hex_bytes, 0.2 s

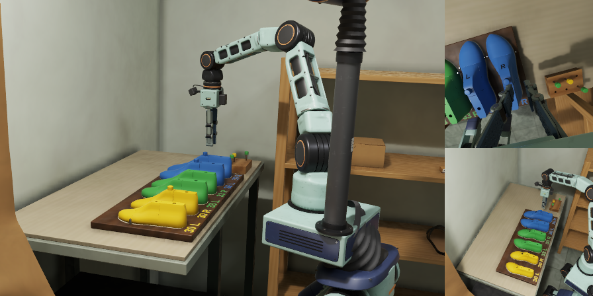R -28 350 1710, 1 100 1, 26 -2 97, 27. Base. Camera 507, 1 22 98, 100 -3 0

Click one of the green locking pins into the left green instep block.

6F5A4587D800800800CD8800800800
